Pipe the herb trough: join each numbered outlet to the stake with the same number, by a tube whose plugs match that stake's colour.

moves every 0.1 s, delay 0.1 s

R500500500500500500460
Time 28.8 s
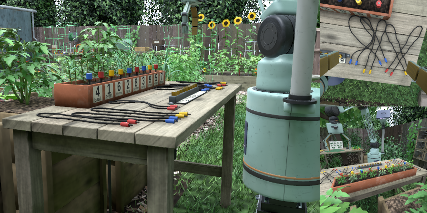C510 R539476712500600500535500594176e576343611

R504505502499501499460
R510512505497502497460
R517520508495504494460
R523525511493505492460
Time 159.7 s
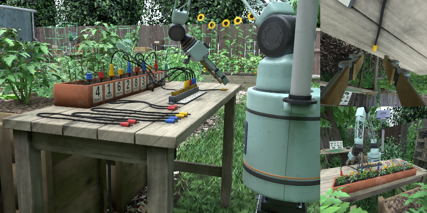C510 R579535679570571511484500599058e544367630

R500515499500499500500
R500511500
R500507500500499501500
R500504500
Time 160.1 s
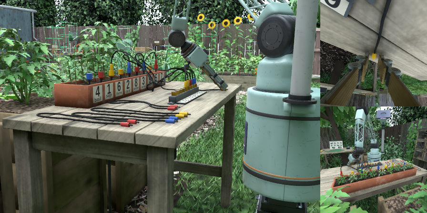C510 R579542679570570512483500599027e541372634

hold
hold
R500501500500500500490
R500501500500500500490
R500501500500500500490
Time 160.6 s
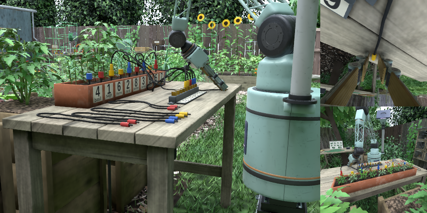C510 R579542679570570513482500598027e541372634

R500501500500500500490
R500500500500500500483
hold
hold
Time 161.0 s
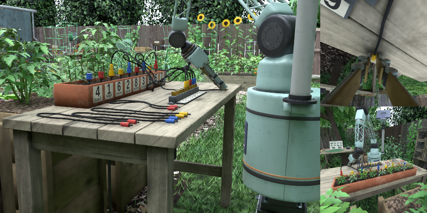C510 R579542679570571513482500598015e541372634

hold
hold
hold
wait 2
R502494500501502505500
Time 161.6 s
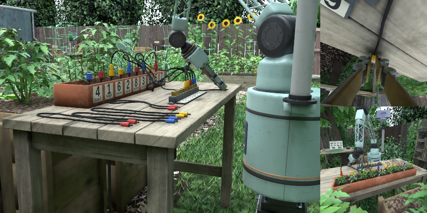C510 R579542679570571513482500598011e541372634

R503486500502504510500
R502479500502507515500
R499475501503508517500
R498472502503509517500
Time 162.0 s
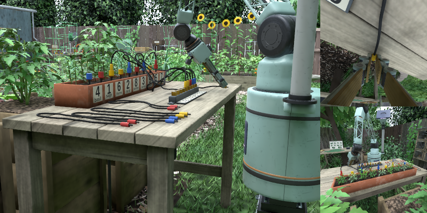C510 R579536679559580511490494599011e555358626

R496469503504509517500
R492468505504509517500
R488469507505508517500
R483470509505508517500
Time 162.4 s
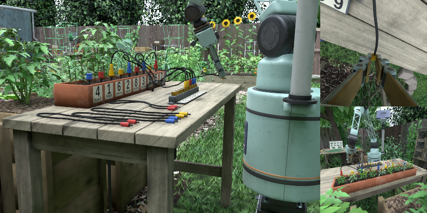C510 R577524680541591510503488599011e568347615

R478472510505508517500
R472474512505508517500
R469475514506507518500
R465477514506507518500
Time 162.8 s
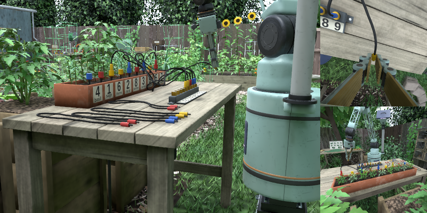C510 R568512685520597513519483597011e578339603

R461479514506508518500
R457481514506508518500
R456482513507508518500
R453483513507509518500
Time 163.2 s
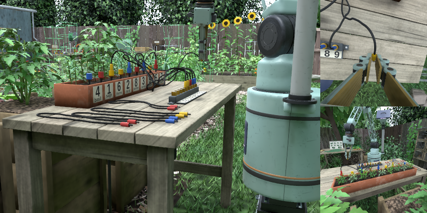C510 R549501691495597522537481591011e582334594

R451486512507509517500
R450489511507510516500
R449490509508511515500
R449492508508512515500
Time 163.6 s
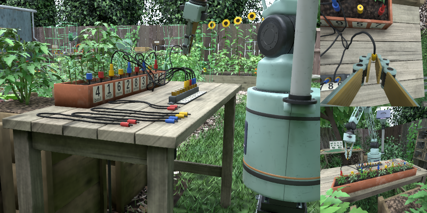C510 R531496696481593532552482583011e580334592

R450495508507513514500
R452498507507513513500
R453499506507514511500
R455501505506515511500
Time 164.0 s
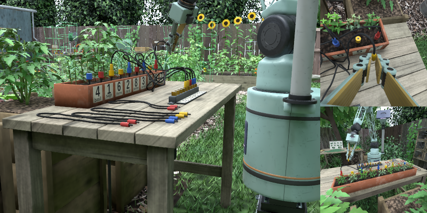C510 R511494700472584546571486569011e573335592

R457503505505515510500
R463509504505515510500
R469512502504516509500
R477516502504515507500
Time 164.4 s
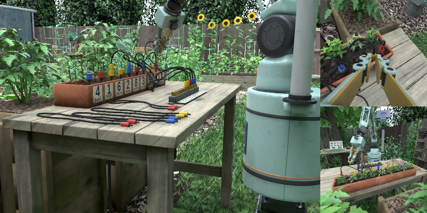C510 R495497702473576559587492550011e560339594

R484520501503514505500
R490518500502512504500
R494515499501510503500
R498508499500506502500
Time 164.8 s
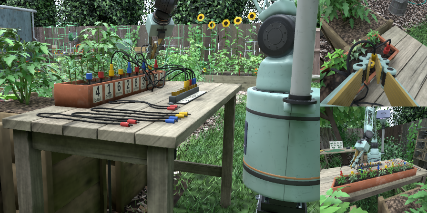C510 R487505703481571568596499528011e545346598

hold
R501500500
hold
hold
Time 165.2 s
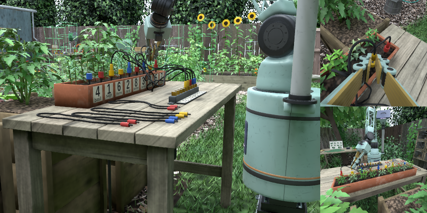C510 R487506702483571569597500524011e544347598

hold
R499504500
R499507500
R500508500
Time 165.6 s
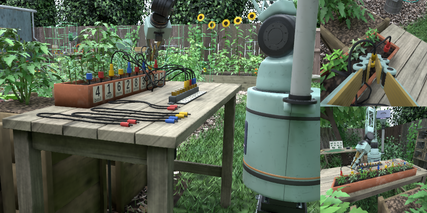C510 R486507702483571568597500524011e543348599

R500506500
R500506500
R500506501
hold
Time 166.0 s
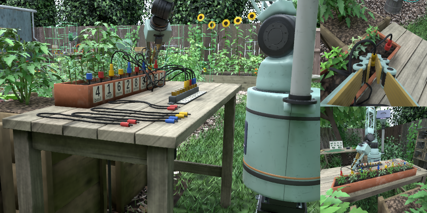C510 R486510702483571569597500524011e542348600

R500504501499500499500
hold
hold
R500507500
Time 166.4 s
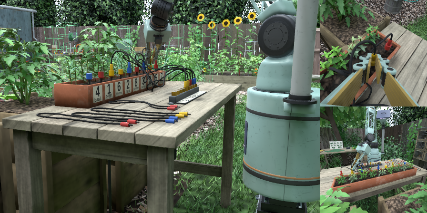C510 R486510702483571569597500524011e542349600

R500511501
R500515502497501499500
R500517502
R500517501496500499500
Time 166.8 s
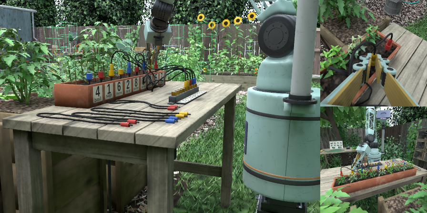C510 R486511703482570569597500524011e541350602

hold
hold
hold
R500513502
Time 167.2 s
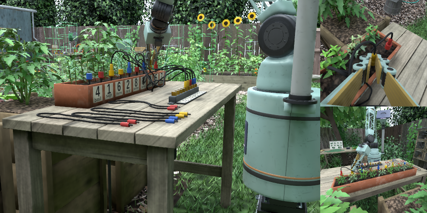C510 R486512703483570569597500524011e541350602

hold
R500513503
R499514502
hold
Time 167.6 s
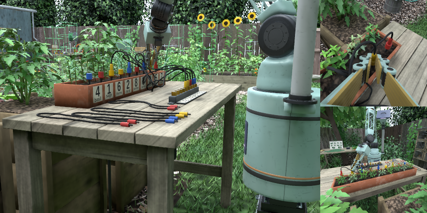C510 R486512703483570569597500524011e541350602

hold
R500514502495499499500
R500514502494499499500
hold
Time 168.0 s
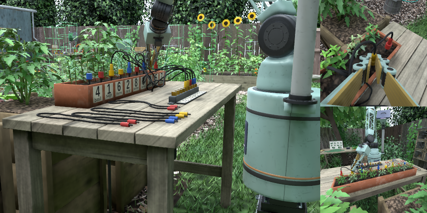C510 R486512703482570569597500524011e541350602

hold
R499514502
hold
R500513502
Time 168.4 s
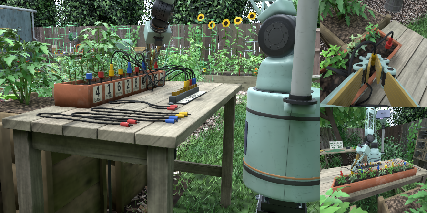C510 R486512703483572567597500524011e541350602

R500508501500499500500
R500503500502499500500
R500501500
R500499500499501499500
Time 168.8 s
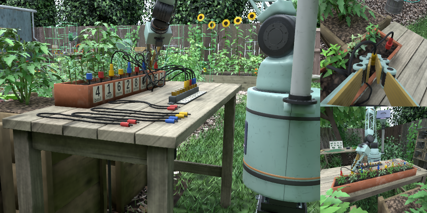C510 R486512703482570569597500525011e541350602

R500499500
hold
hold
hold
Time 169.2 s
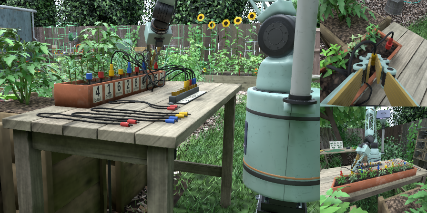C510 R486512703482571569597500525011e541350602

R500499500501500502516
hold
R500499500
hold
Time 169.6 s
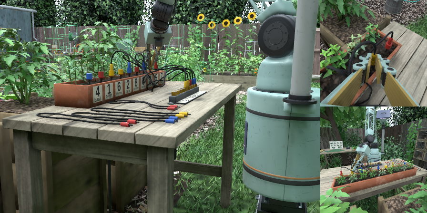C510 R487512703482570569597501524017e541350602

R500500499
R501496496
R502490490
R504482482
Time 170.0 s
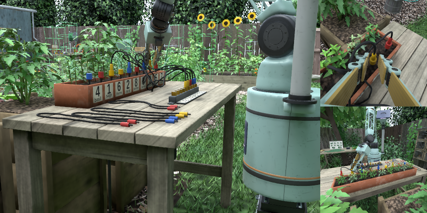C510 R487511702483571569597501524027e542349601

R506476475
R506469467499498500500
R506468460498497501530
R507474454497495502500
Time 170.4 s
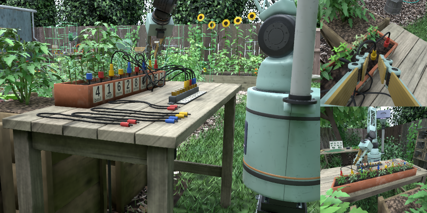C510 R489501692481570569597501526027e549341589

R506482450496494502500
R506491447494493501500
R506496445492492501500
R506501445491491500500
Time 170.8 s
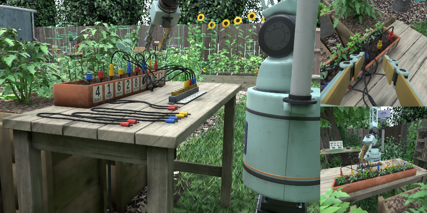C510 R492492667473573562594505535057e565330569

R506504445490490500500
R506507445488490499500
R506509445487490499500
R504511445487490498500
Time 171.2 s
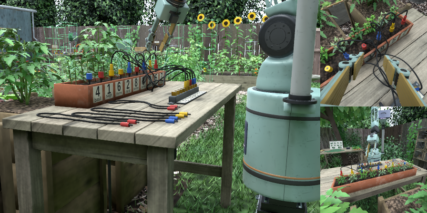C510 R495493643465580548588510546057e574326559

R505514445486491497500
R503514446485491497500
R504514446484490496500
R504515445484489495500
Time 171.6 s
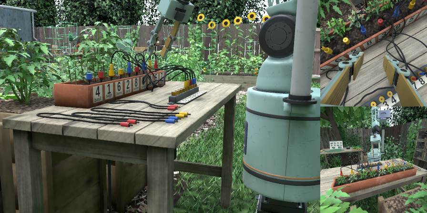C510 R497498620464588529582516554057e578325555

R504514445485489494500
R503513445485488493500
R503512445484488492500
R503512446484488491500
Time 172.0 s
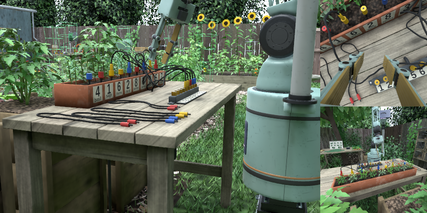C510 R499504599468594509576519562057e577325554

R503511445485488490500
R503511445486487489500
R503510445487487488500
R502510445488488487500
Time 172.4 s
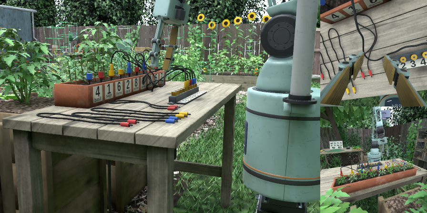C510 R500509572485598486566521572057e566327554

R502509444488488487500
R502509445489488486500
R502509445490489485500
R502510445491489485500
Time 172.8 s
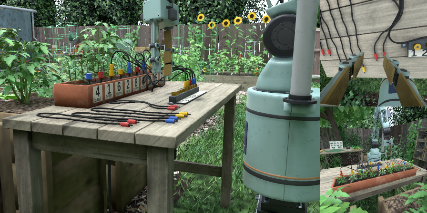C510 R501512551506597475558517579057e554330552

R502511446492489485500
R502513446493490485500
R502514447494490484500
R503517452495490484500
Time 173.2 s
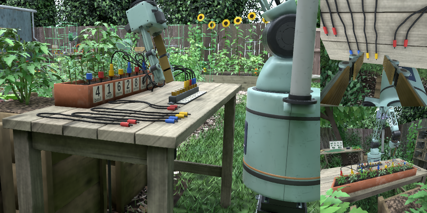C510 R502517528532590471548511587057e533338544

R504521457496490484500
R506524465496491485500
R505526473497492487500
R506524484498494489500
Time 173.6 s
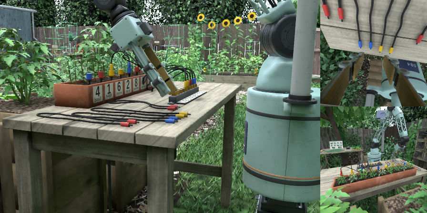C510 R505527508559577477533502594057e503357528

R506521492499495492500
R503512498499498496500
R501504499
hold
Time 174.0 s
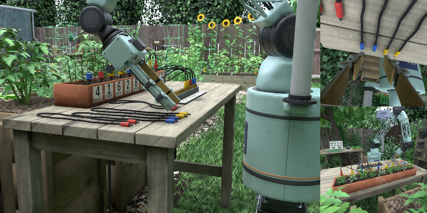C510 R506534505569570481527499596057e493365525

hold
R501507500500500500470
R502515499
R501518499500501500500
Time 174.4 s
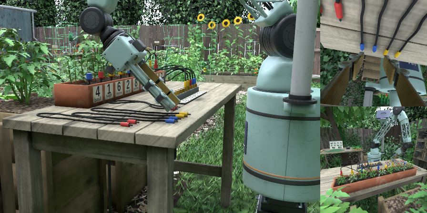C510 R507535505568571480528500596057e493366525

R501515500
R500511500
R500507500
R500503500
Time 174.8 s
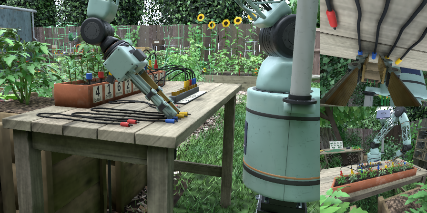C510 R507542504568570480529500596027e487371525

hold
R500501500500500501490
R500501500500500500490
R500501500500500500490
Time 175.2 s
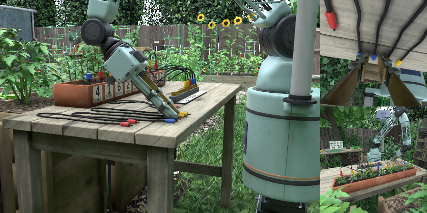C510 R507542504568571480529500596026e487371525

R500500500500500500480
hold
hold
R500500499
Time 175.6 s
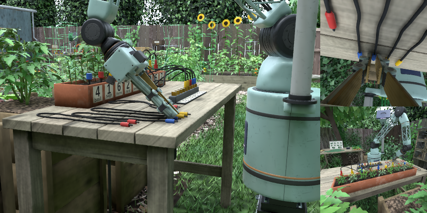C510 R507542504568571480529500596011e487371525

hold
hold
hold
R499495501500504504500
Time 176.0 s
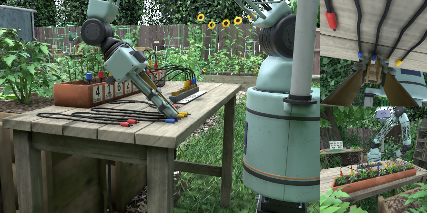C510 R507542504568571480529500596011e487371525

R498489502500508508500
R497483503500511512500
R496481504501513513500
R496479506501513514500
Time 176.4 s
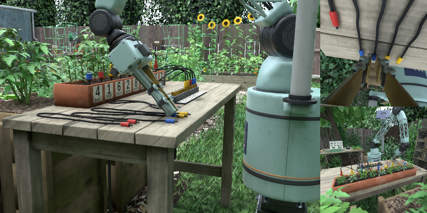C510 R506537505555579472541504591011e502357531

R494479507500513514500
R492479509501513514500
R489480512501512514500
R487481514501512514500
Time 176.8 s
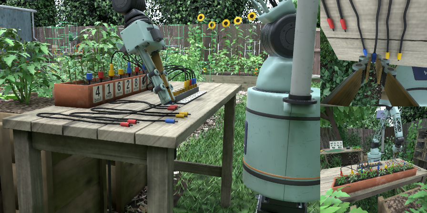C510 R503529508534587465555513583013e518346537

R484483516502512514500
R481484517502512513500
R478486519503513514500
R475487521504513514500
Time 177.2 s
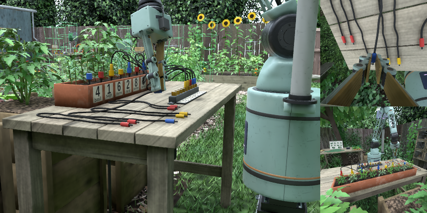C510 R496521515508592462565524572011e538336542

R474487523505514513500
R471488524506514512500
R470488525507514512500
R470488527508515511500
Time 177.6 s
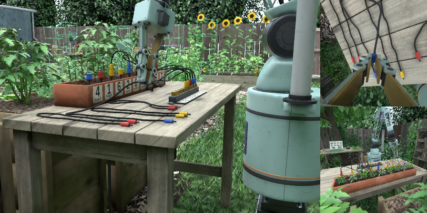C510 R483515526480593470574534558011e552330543

R473489529509516510500
R477489530511516508500
R482489531512516506500
R489489533513515504500
